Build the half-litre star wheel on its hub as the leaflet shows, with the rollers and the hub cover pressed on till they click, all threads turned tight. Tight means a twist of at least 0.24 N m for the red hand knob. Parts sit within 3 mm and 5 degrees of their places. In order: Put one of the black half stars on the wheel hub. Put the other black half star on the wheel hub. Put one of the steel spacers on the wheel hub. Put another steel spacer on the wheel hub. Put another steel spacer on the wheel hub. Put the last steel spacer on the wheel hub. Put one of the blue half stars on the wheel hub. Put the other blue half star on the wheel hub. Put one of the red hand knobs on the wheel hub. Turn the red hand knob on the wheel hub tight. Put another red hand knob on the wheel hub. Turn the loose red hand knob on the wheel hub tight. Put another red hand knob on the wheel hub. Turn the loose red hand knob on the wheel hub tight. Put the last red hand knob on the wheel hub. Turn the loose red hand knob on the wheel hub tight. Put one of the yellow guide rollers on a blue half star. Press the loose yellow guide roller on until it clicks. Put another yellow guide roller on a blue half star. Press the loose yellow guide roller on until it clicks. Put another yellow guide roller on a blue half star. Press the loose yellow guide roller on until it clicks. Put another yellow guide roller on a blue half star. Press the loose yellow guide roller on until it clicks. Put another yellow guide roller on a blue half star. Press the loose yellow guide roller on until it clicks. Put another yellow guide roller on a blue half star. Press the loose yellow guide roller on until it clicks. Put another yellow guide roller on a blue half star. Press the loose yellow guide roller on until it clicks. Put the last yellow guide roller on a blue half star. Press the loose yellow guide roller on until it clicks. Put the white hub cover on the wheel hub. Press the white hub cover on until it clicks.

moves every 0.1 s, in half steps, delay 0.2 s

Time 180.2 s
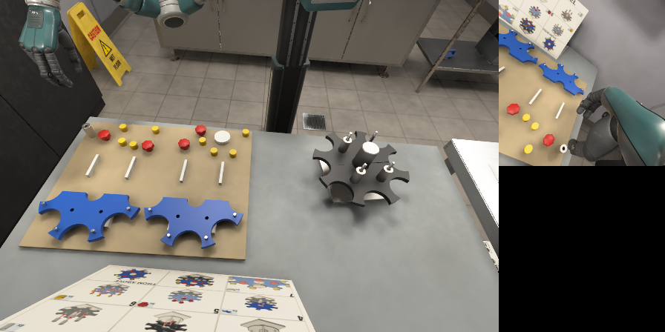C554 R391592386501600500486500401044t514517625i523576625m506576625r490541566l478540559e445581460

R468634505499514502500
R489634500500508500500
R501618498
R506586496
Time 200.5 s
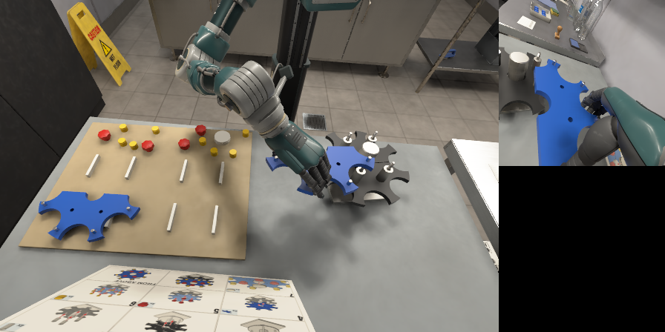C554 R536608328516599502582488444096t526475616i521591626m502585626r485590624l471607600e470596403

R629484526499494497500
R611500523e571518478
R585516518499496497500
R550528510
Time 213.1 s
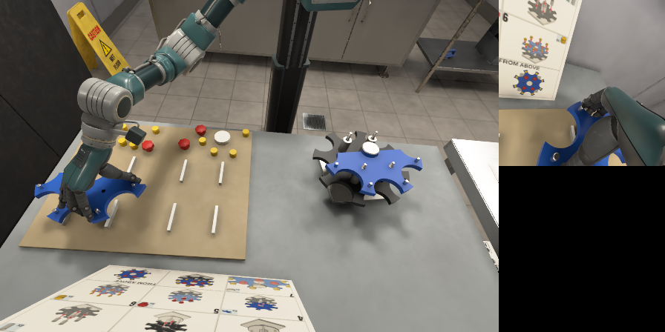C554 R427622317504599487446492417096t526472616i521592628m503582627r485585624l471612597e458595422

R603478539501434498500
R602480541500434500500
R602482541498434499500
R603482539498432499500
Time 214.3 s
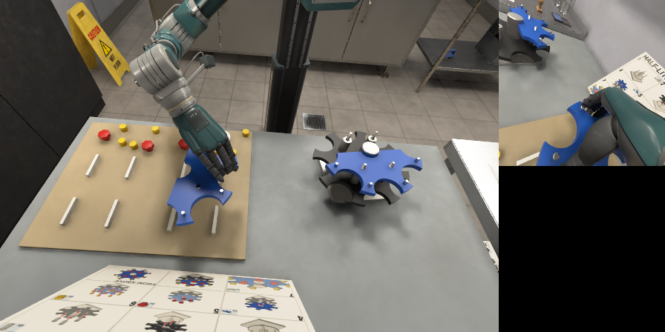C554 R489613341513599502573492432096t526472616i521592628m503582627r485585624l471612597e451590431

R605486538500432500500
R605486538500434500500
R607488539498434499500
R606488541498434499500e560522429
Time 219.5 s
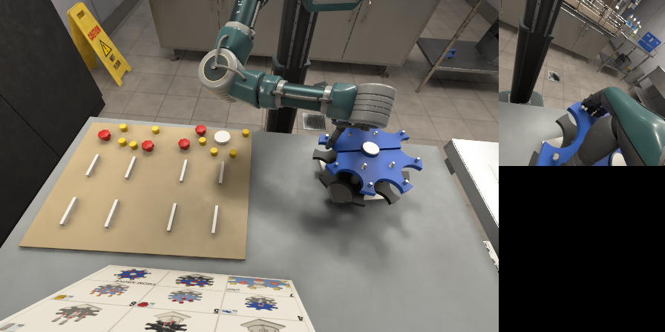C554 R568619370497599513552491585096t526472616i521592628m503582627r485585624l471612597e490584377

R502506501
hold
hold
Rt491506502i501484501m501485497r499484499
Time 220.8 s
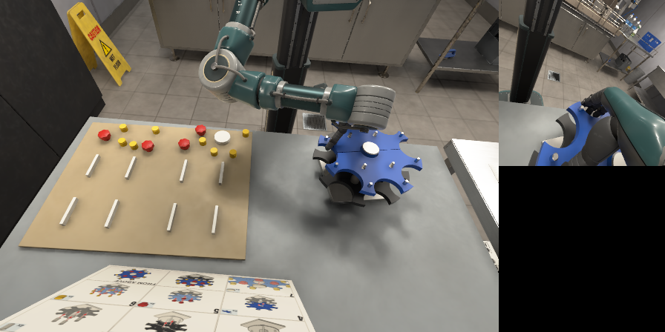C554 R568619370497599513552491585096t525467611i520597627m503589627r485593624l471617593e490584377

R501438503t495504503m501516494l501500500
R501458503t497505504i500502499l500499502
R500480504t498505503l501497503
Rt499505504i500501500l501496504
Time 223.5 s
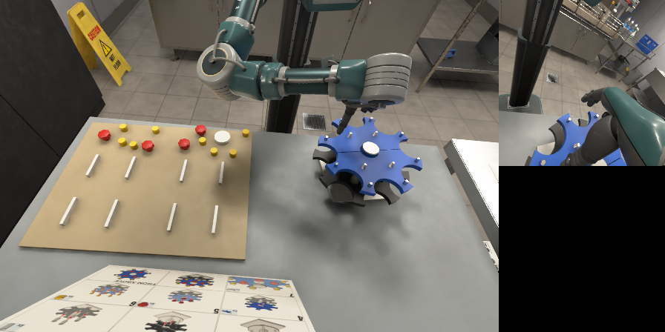C554 R568606370497599513552491585096t515488623i523606624m506607625r490540566l479539559e490580374

R450488507497494501500t500516501i500484501m500487500e451472505
R417504509496488500500t500514500i500487500m500487500e421462515
R385518509494484500500t500513500i500488500m500487500e401468535
R367528511494482500500t500506500i500494500m500488500
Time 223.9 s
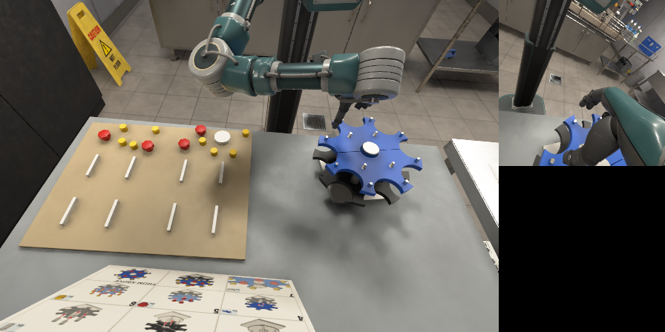C554 R561603371496599511549492587077t515502624i523591625m506596625r490540566l479539559e486577374

R360534513494482500500t500506500i500495500m500494500
R360536513494482500500i500496500m500495500
R360538513491480501500t500505500i500497500m500498500
R361538511491480501500t501520497i500490499m500490498r500500498l500500498
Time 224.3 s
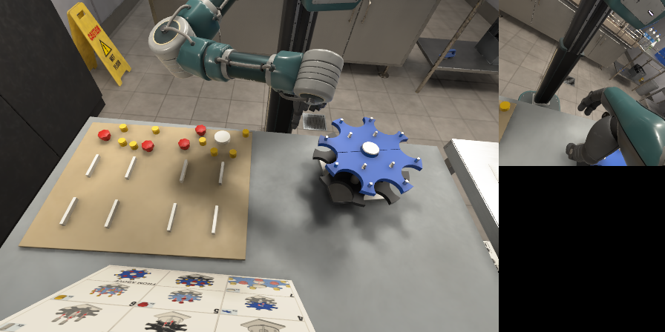C554 R533609373496600506537496593057t515511624i523583625m506584625r490540566l479539559e465572384

R363538511494480500500t500502500i500499500m500499500r500499500l501500500
R361540511494482500500t499495501m501500501r500500501l500500501
R360540513492482499500r500500501
R360540513492482499500i500502500
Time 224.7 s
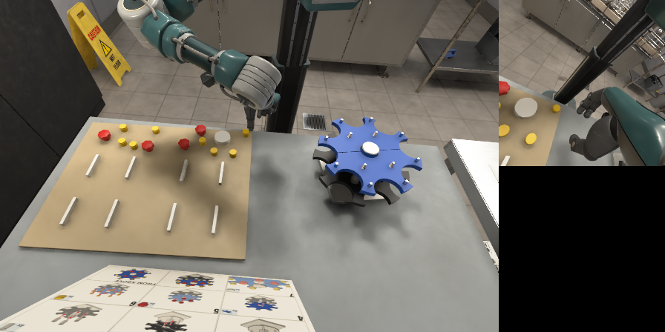C554 R504617374496600500524500597041t516521623i523577625m506578624r490540565l479539559e447564400

R363542511492480499500
R365544510493480497500
R376546510494482498500
R393546510494486498500
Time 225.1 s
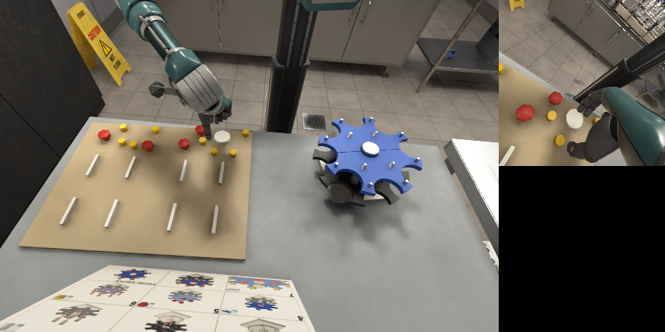C554 R474626376498600494511506599052t515513625i523580625m507580626r490540566l478539560e437551415

R431540508496490500500
R466532504
R492520503
hold
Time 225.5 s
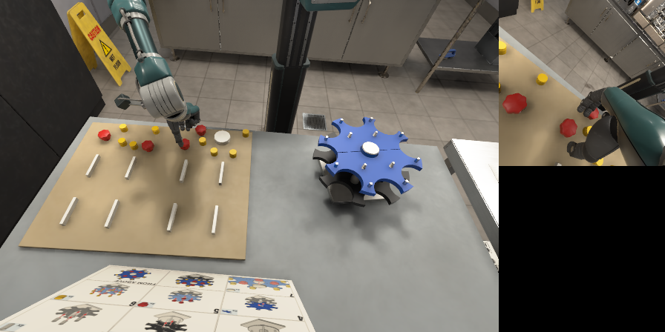C554 R455635378500600491502509600052t515513625i523580625m507580626r490540566l478539560e434545421

hold
hold
R504510501t500504500i500497500m500497500
R506524502t500506500i500495500m500495500
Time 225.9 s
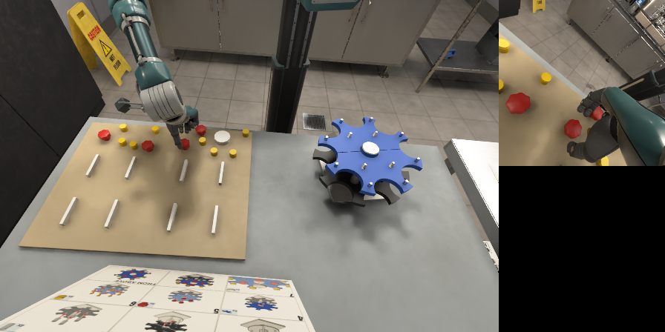C554 R454637378500600491502509600052t515513625i523580625m507580626r490540566l478539560e434546420

R505528504m500495500
R503522503t500505500i500495500m500495500
R503512503t500505500i500495500m500495500
Rt500505500m500494500
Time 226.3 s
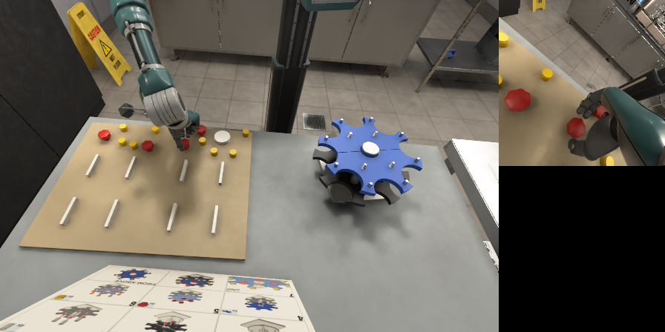C554 R455641378500600491502509600042t515519625i523576625m507575626r490540566l478539560e435548420

R501500503t500505500i500496500m500494500
Rt500506499i500496500m500494499
Rt500501499i500496500m500499499
Ri500496500
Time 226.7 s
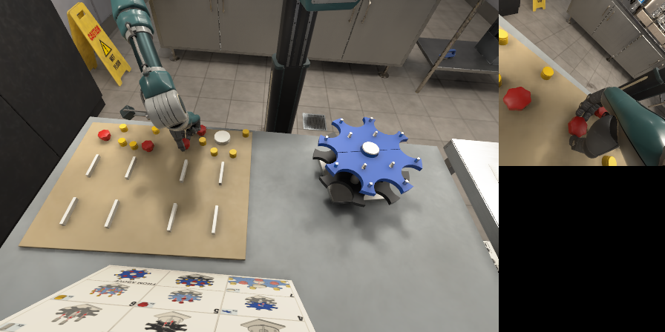C554 R455643378500600491502509600031t515523625i523570625m507569626r490540566l478539560e435549419

Rt501506499i500499500m499497499
Rt501515497i500497499m499493499r500500497l501500498
Rt502517496i499495498m499493498
R501496503m500493498r500500497l501500497
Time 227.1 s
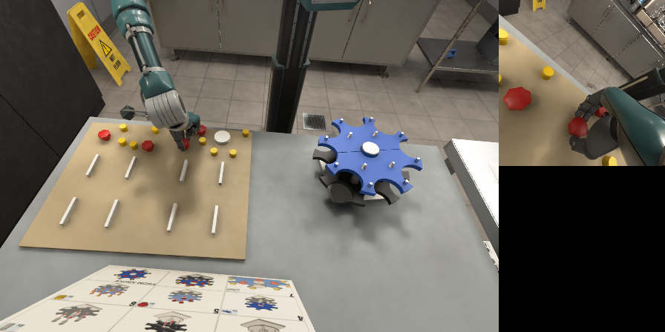C554 R455643378500600491502509600029t515524624i524568626m506568625r490540566l478539560e435549419

R501484503t501514497i499493499r500500497l501500497
R502464501m500492497r500500497
R504428501r500500497l500500498
R504396501i499493498r500500497l500500498
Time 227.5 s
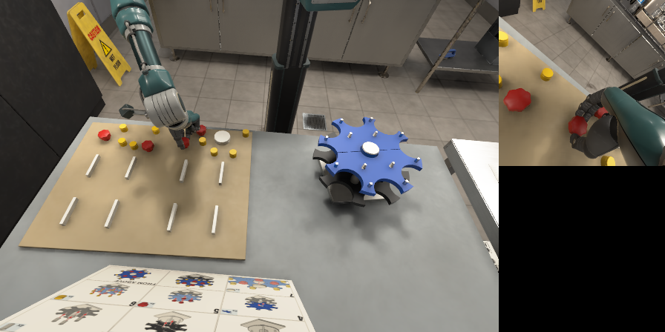C554 R455641378500600491502509600027t515526624i524569625m506568625r490540562l479539556e435548420

R510372502
R520362497t501516496i499493498m500492497r500501497l500501498
R544366491t501518495i499492498m500491497l500501498
R571380482t501520494i499491497m500490496l500501498
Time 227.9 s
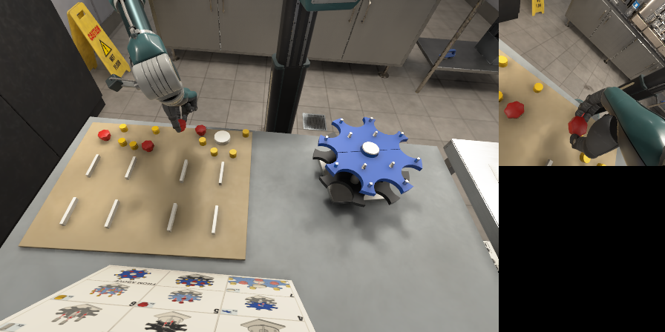C554 R456619378499600491502509600027t515526624i524568625m506567625r490540559l479540554e433538424

R600406474501502498500r499501499
R619432469501504498500l500501499e523568429
R618460471r500501499e532558418
R610478471500502500500e536538417
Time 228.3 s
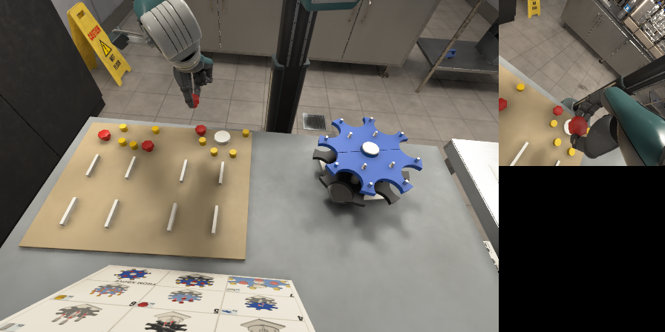C554 R472596374500600491503509600026t514526624i524568625m506567625r490541557l478541552e433539422

R606488474500502500500e540526419
R618492472500504500500r500502499e552522409
R634496468500504500500e565508398
R642500465500504500500e574486396
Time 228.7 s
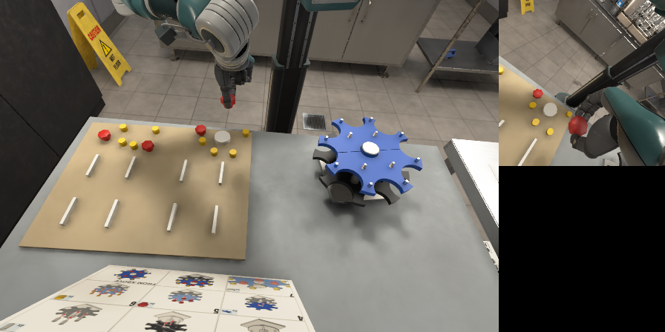C554 R494592367500600491505509599026t514526624i524568625m506567625r490542556l478542551e441548404

R642504465500504500500e583482401
R642508465498504499500e595498408
R641512467498504499500
R641514467499504497500
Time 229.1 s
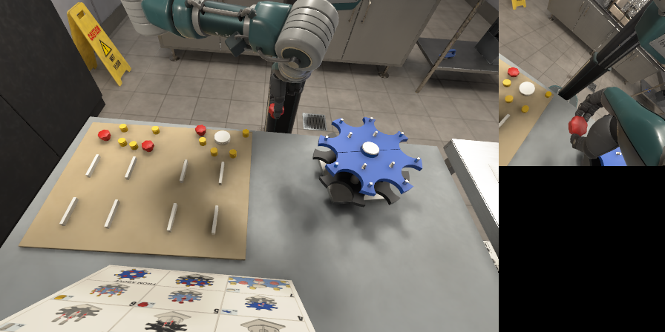C554 R527593358499600492508509599026t514526624i524568625m506567625r490543555l478542551e462548378

R641516467499504497500
R641518467e623514447
R641520467499504497500e629506455
R640522466499504497500
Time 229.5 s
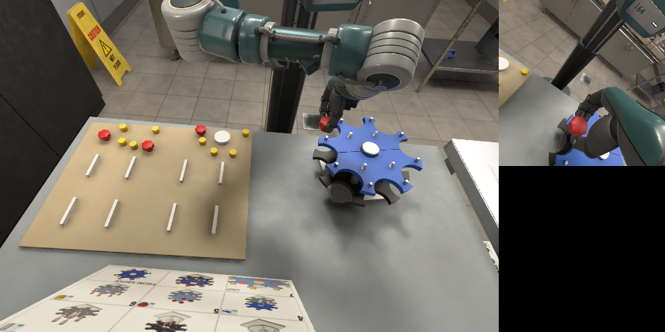C554 R552596352498600492511509599026t514526624i524568625m506567625r490543555l478542551e480551367

R637526467499504497500
R625530469498504499500
R606532474
R568534485
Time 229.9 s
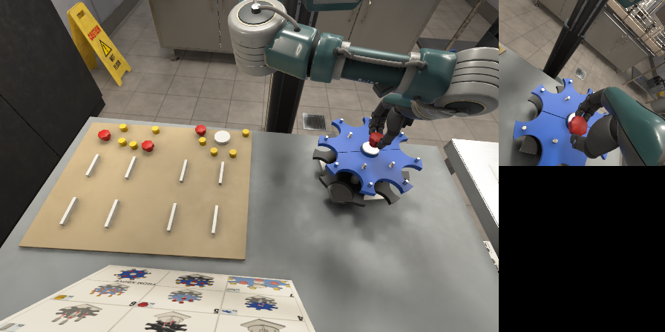C554 R580600344499600492513508599026t514526624i524568625m506567625r490543555l478542551e507552359

R533530493
R509520499
hold
hold
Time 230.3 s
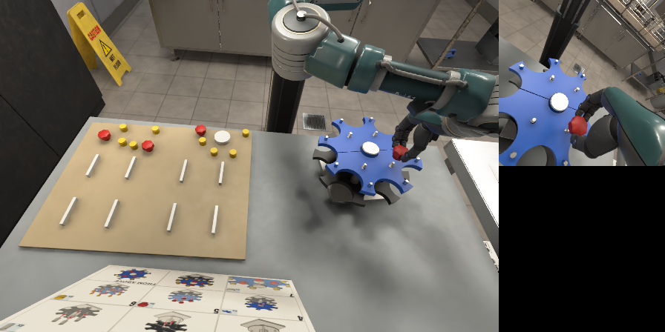C554 R593607341498600491514509599026t514526624i524568625m506567625r490543555l478542551e525554360

hold
R501504498501500498500
R500510496503500499500t502519495m500489496
R499512497
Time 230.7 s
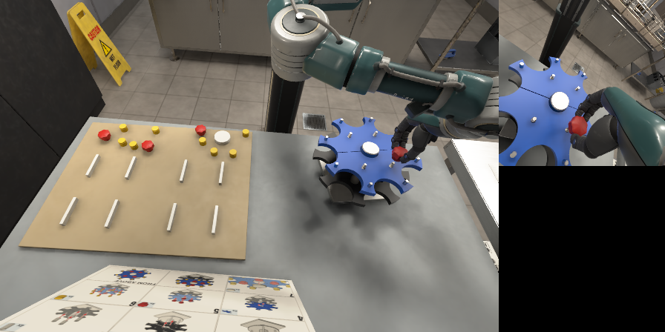C554 R593607341499600491514509599026t514526624i524568625m506567625r490543555l478542551e525555360

R499510502
R501510503
R501510503e504498500
R501510503
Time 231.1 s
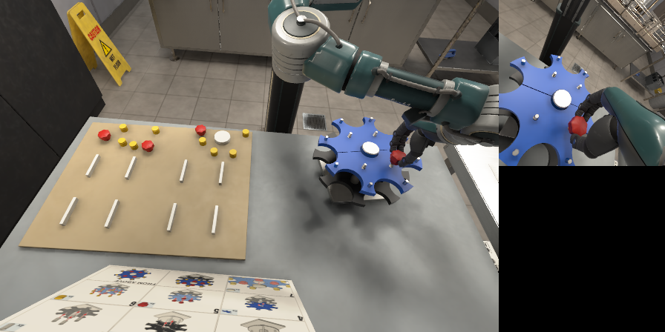C554 R592610340499600492514508599027t515526624i524568625m507567625r490543555l478542551e525556360

R501508503
R501512503
R501514503
R501508503
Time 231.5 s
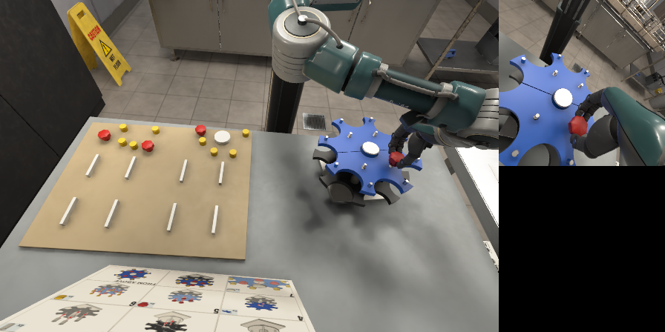C554 R592611340499600492514508599026t515526624i524568625m507567625r490543555l478542551e526556360

R499502502
hold
hold
R501500503498532499500t503522494i498490498m499488495
R503500503497566501500
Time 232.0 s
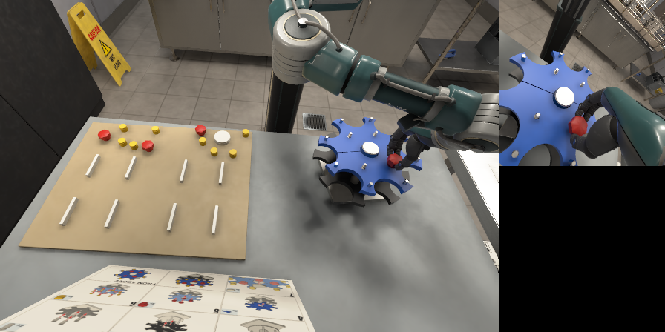C554 R592613340499600492514508599027t515526624i524568625m507567625r490543555l478542551e526557361

R503500503497594501500e426516502
R504500501500606500500t503523493
R502500501498614499500
R502500501498614499500e417504511
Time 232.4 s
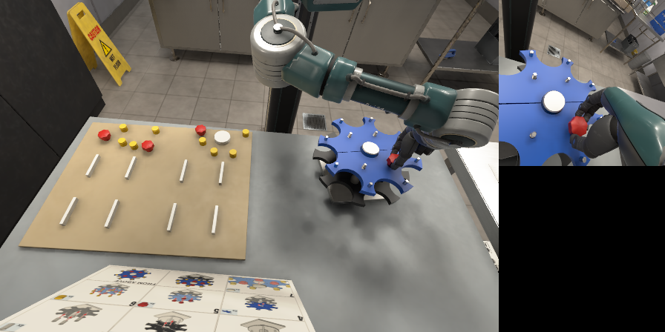C554 R593613340494600493559509580026t515525625i523567625m506567624r490543555l478542551e516559361

R503500499498608499500
R503500499501602498500
R502502501500600500500e466528517
R502502501500600500500t501522494e480540518
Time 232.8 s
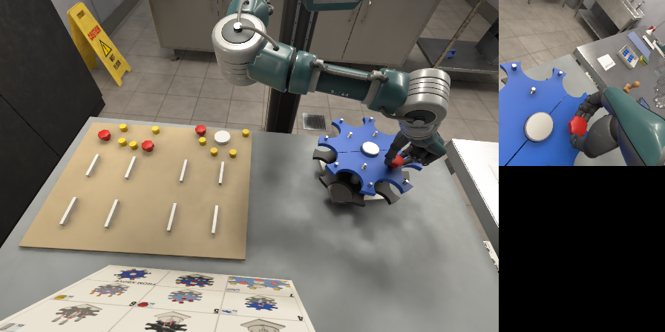C554 R593613340491600499598509515026t515525625i523568625m506566624r490543555l478542551e500560363

R501502498500604500500t501517495i499493498m500491497
R501500498499606502500t501519495i499492498m500490497
R500500500499610502500t501523493i499490497m500489496
R500500500497612501500t501522494i499491498m500490496
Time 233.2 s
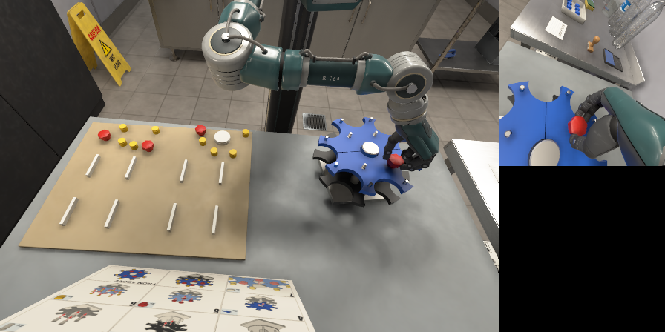C554 R592613340493600505584509446027t515525625i523567625m506566624r490543555l478542551e495566366

R500500500498614499500
R500500500500616500500t502523493m499489496
R500500500501614503500t502524493e586514499
R499500502501606503500e580480488
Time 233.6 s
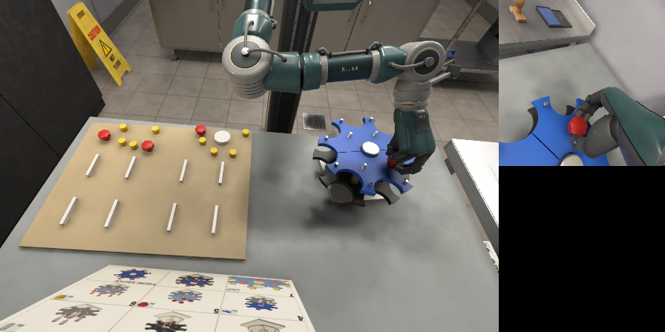C554 R592613340499600509521509403027t514525625i524567625m507566624r490543555l478542551e504572366

R499500502499586502500e562462483
R499500502499548502500
hold
hold
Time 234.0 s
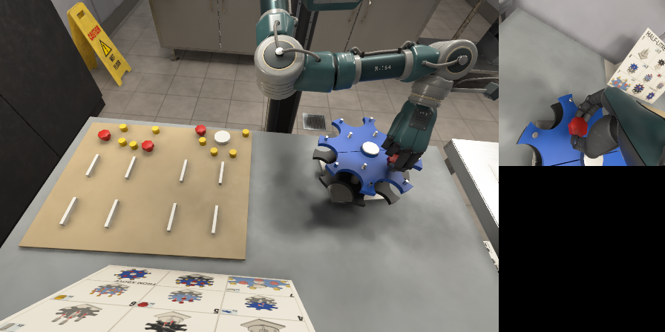C554 R592613340505600507455509411026t513525625i524566625m506566624r490543555l478542551e519571365

R502498501t504520495i499493498m500491497e502488494
R502498501502492501500t501509498i499497499m500496498e495476490
R503498499502472501500t500499500i500501500m500501500e480466486
R504498500502448501500
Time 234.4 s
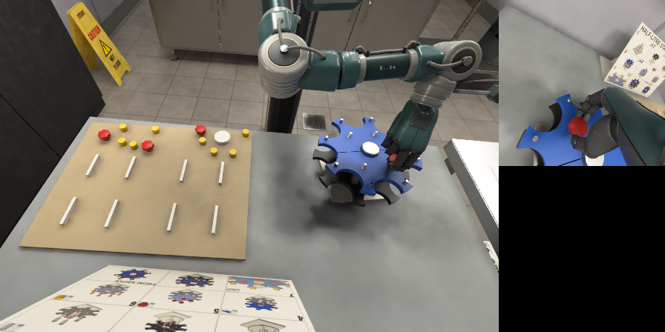C554 R592613340504600507453508412027t513525625i523566625m506566625r490543555l478542551e520569364

R504500501500420500500t500499500i500502500m500502500
R503500503500400500500t499499500i500503500m500502500
R501500503500390500500t499497499i500505500m500505500
R501498503500388500500t500497499r500499502l500499504
